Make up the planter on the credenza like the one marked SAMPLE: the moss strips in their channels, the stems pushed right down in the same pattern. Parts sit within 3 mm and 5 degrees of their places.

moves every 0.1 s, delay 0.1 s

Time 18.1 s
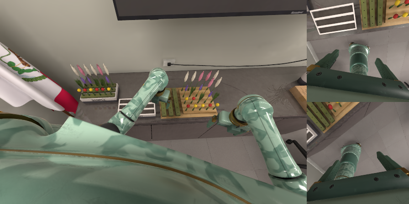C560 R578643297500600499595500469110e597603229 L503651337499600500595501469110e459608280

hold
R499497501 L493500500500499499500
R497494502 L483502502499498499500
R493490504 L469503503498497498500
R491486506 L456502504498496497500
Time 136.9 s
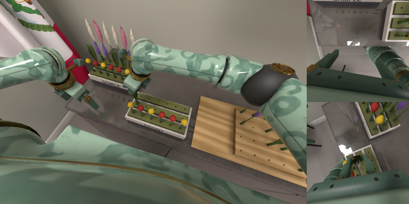C560 R477609331470594517549500587034e560554294 L428612319503600505584501446110e367552274

hold
hold
R500499500
R501499500
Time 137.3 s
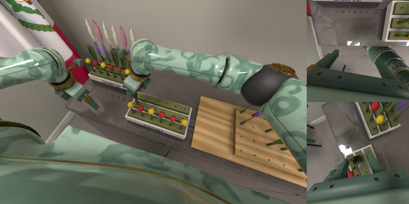C560 R477609330470594517549500587058e560554294 L428612319503600505584501446110e368552274

R507500497
R515501493500501500500
R528502488500504500500
R541503484500507500500
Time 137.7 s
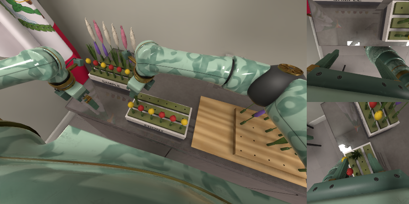C560 R482609328470594518551500586058e564554293 L428612319503600505584500446110e368552274

R548504482500510500500
R550504482500513500500
R551504482499515500500
R552505482499516499500
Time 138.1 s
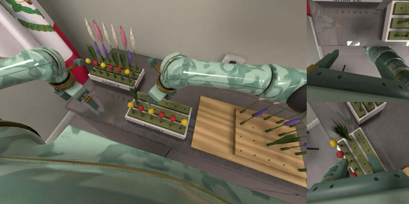C560 R502611321473594523565500576058e584553289 L428612319503600505584500446110e368552274

R551505483500516499500
R552505483500516500500
R552505483499516500500
R552505483499516500500
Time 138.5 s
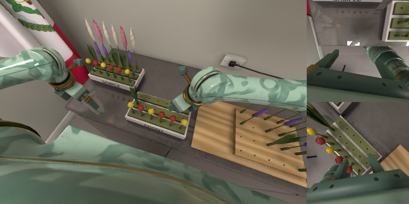C560 R525613313479594528581500559058e603553279 L428612319503600505584500446110e368552274

R552504483500516499500
R552504483500516499500
R551505483499516500500
R552505483499517500500
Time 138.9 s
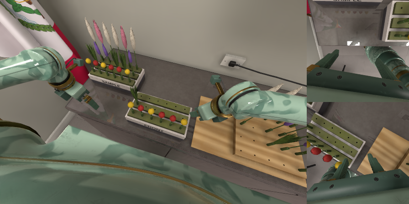C560 R548615306487594532593500537058e619552262 L428612319503600505584500446110e368552274

R551504483500517500500
R551504483500517499500
R551504484500516499500
R552505486500515500500
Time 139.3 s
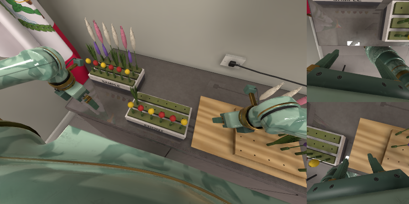C560 R571617299496594534599500512058e630550242 L428612319503600505584500446110e367552274

R552506490500512500500
R552508495500509500500
R552509503500507500500
R549510510499504499500
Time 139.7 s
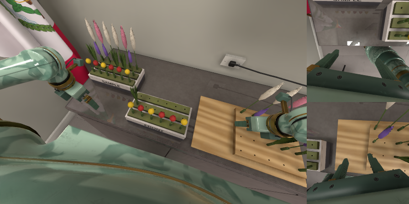C560 R594620296501594535600501495058e634546223 L428612319503600505584501446110e367552274

R542510521499502499500
R535509529
R523506527501501500500
R513503520e499499515
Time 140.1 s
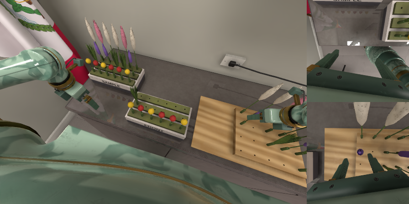C560 R611625305503594534600500492058e634546223 L428612319503600505584501446110e367552274

R505501512e499499511
hold
R500500500
hold
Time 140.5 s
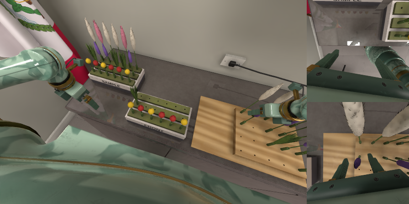C560 R614626310503594534600500492058e634547227 L428612319503600505584501446110e367552274

R500500499500500500460
R499500500500500500460
R499499500500500500460
R500499500500500500481
hold
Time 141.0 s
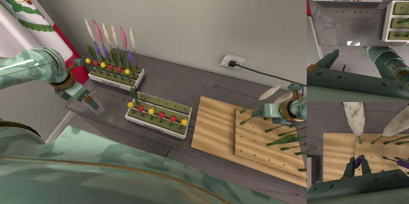C560 R613626310503594534600500492018e634547227 L428612319503600505584501446110e367552274

hold
hold
R500493499
R500484499
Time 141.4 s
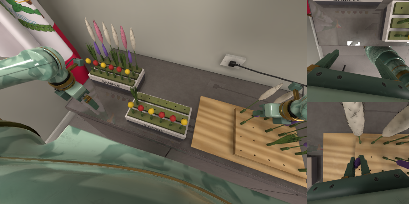C560 R613625310503594534600500492015e634547227 L428612319503600505584501446110e367552274

R499472500500499500500
R497462501
R488461502499496500500
R477467503499492500500
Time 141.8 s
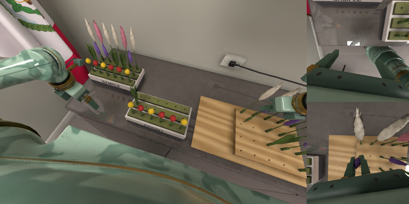C560 R612612310502594534600500493015e634543225 L428612319503600505584501446110e367552274

R464475506500488500500
R454482508500486500500
R450488508500485500500
R447494507500485500500e494499530
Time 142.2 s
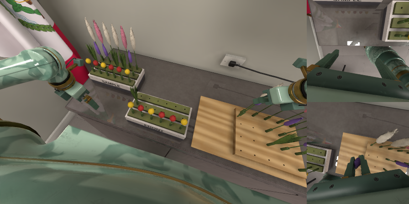C560 R596602313496594534599500512015e634541230 L428612319503600505584501446110e367552274

R447497507500486500500e492498533
R447499507500486500500
R446500506500486500500
R447501506500486501500
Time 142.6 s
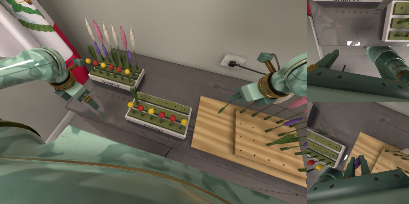C560 R572601316489594532594499533015e630541245 L428613319503600505584501446110e367552274

R447502507500487501500
R447502507500487500500
R447502506500487500500
R447501506500486501500
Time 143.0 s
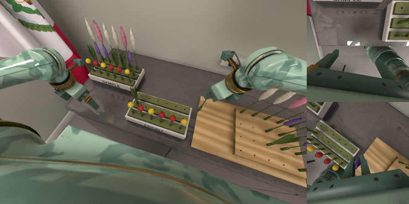C560 R549602319483594529586500552015e621542262 L428613319503600505584501446110e367552274

R447501506500486501500
R448502507501486500500
R448502507501484500500
R448502506500483500500
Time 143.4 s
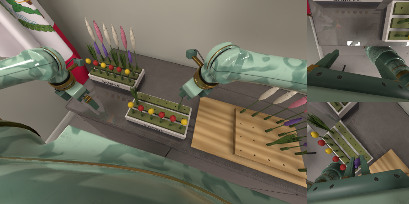C560 R525603321477594525572500569015e606544278 L428613319503600505584501446110e367552274

R448501506500484500500
R449501507501486501500
R450501507501489501500
R453502507500492501500
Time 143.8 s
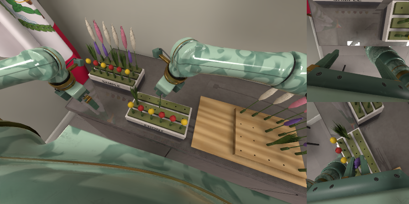C560 R502604324472594518554500584015e588547288 L428613319503600505584501446110e368552274

R464501506500496500500
R476500505501498500500
R489500503
hold
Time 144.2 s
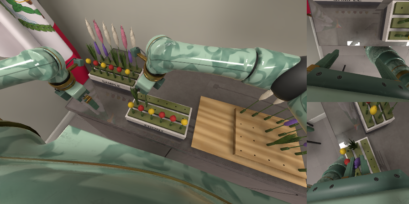C560 R488605326471594517549500587015e573548293 L428613319503600505584501446110e368552274

hold
hold
hold
R500501499
R500503499
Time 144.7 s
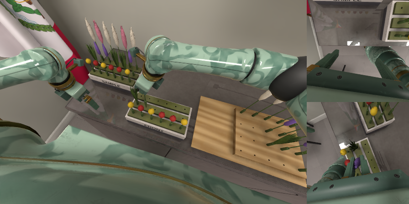C560 R488605327470594517549500587015e572548293 L428613319503600505584501446110e368552274

R500504499
R500504500
R500505500
R501505499
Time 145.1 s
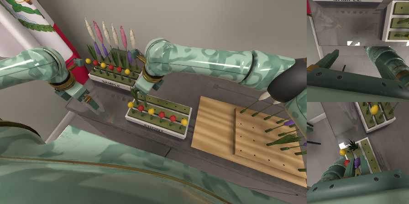C560 R488607327470594517549500587015e572549293 L428613319503600505584501446110e368552274

R501505499
R500505500
R500505500
R500505500
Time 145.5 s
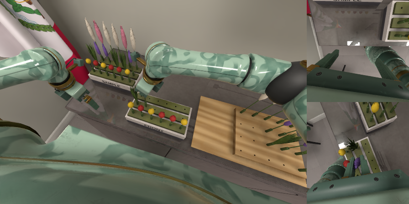C560 R488609326470594517549500587015e572551293 L428613319503600505584501446110e368552274

R501505500
R501505500
R500505500
R500505500
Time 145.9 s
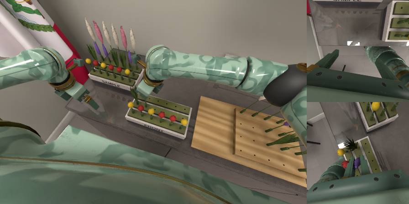C560 R488612327470594517549500587015e572553293 L428613319503600505584501446110e368552274

R500500500
hold
hold
hold
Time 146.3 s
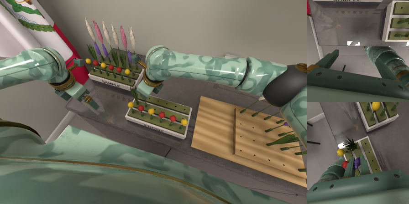C560 R488612327470594517549500587015e572553293 L428613319503600505584501446110e368552274

hold
hold
R500500500500500500521
hold
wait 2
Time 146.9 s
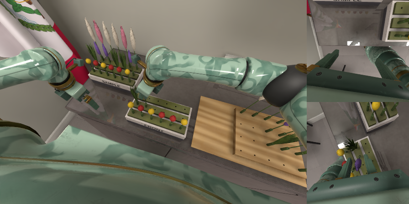C560 R488612327470594517549500587036e572553293 L428613319503600505584501446110e368552274

R501499499
R508500496500501500500
R518501491
R532502486500503500500
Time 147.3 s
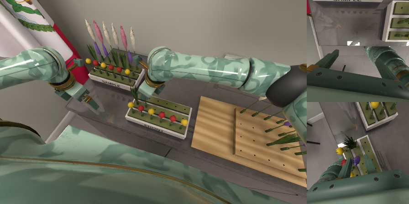C560 R490612325471594517550500587036e574553292 L428613319503600505584500446110e368552274

R544502482500506500500
R551502481500508500500
R553502481500510500500
R553502481499511500500
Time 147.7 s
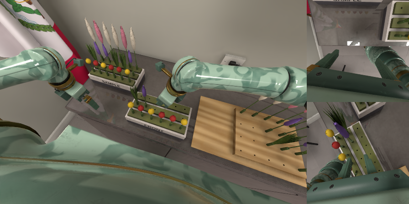C560 R513613317472594521560500580036e596552283 L428613319503600505584500446110e367552274

R553501481499512500500
R553501482500512500500
R554502481500511499500
R554502480499511499500
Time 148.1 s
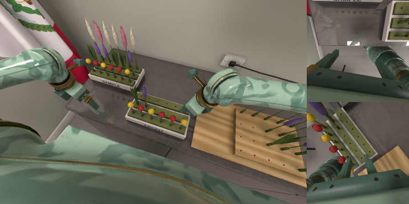C560 R533613310476594525572500570036e611551272 L428613319503600505584500446110e367552274

R553502479499512500500
R553502478500512500500
R553502478500512499500
R552502478499513500500
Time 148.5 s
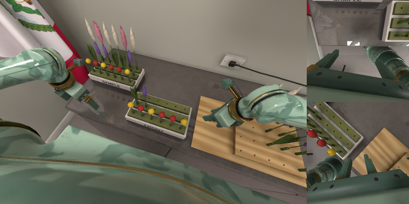C560 R556614301480594529583500556036e626549251 L428613319503600505584500446110e367552274

R552502477499514500500
R551503476500514500500
R550503475500515499500
R551503475500517499500
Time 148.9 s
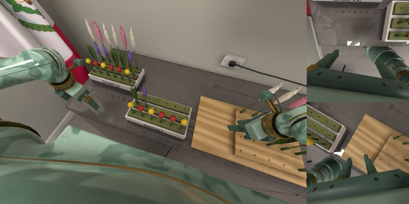C560 R579615291487594532593500537036e634545225 L428613319503600505584500446110e367552274

R551503474500518500500
R551504474499518500500
R551505475499518500500
R550505476500518500500
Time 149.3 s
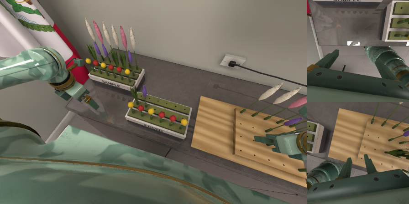C560 R602617280496594534599500511036e633540202 L428613319503600505584501446110e367552274

R551505477500518500500
R553506480500517500500e492493476
R554507484500516499500e494497484
R554508490500514499500e498501494
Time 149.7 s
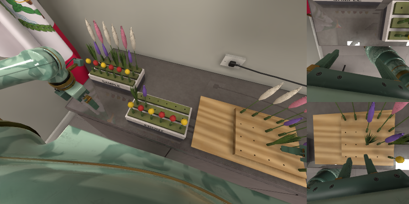C560 R625619270505594534599501484036e629535188 L428612319503600505584501446110e368552274

R551510497500512500500
R544510509500509500500
R534510519500506500500
R521508523500503499500
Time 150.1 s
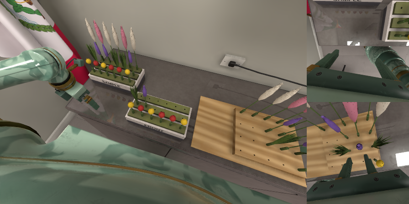C560 R646624271510594533595501468036e630536190 L428613319503600506584501446110e367552274

R509505520500501499500
R503502511
R500500504
hold
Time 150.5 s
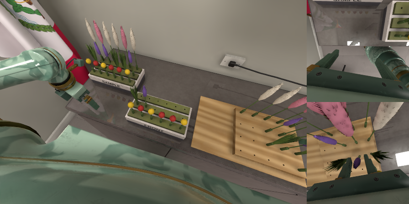C560 R651626278511594532594500466036e633539198 L428613319503600505584501446110e367552274

hold
R500499500500500500474
hold
hold
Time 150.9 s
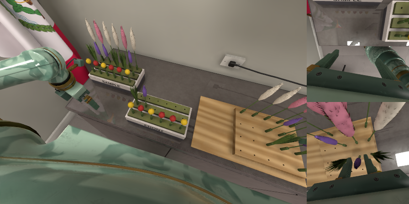C560 R650626278511594532594500467020e633539198 L428613319503600505584501446110e367552274

hold
hold
R500491499
R499481499
R499466499
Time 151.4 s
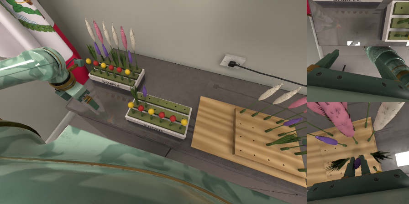C560 R650625278511594532594500467015e632538198 L428613319503600505584501446110e367552274

R499453500
R497447500
R495445500500498500500
R491445500500497500500
